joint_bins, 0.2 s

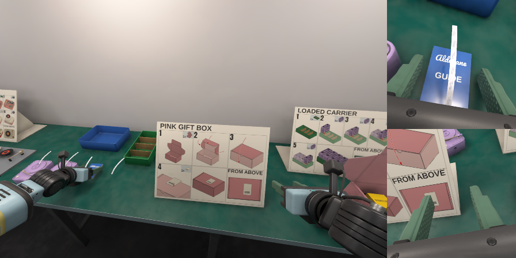R joints 72 55 -54 137 21 -80 -116, 516 -216 187, 82 9 -57, 10 -99 -1, 50. L joints 56 61 -43 75 46 -22 -154, 634 549 18, 81 7 -58, 8 -100 -1, 75. Torso joints 403. Base. Camera 203 12 568, 83 11 -55, 13 -99 0

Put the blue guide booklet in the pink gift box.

128 128 128 128 128 128 128 115 128 127 128 126 128 129 128 173 128 128 128 128
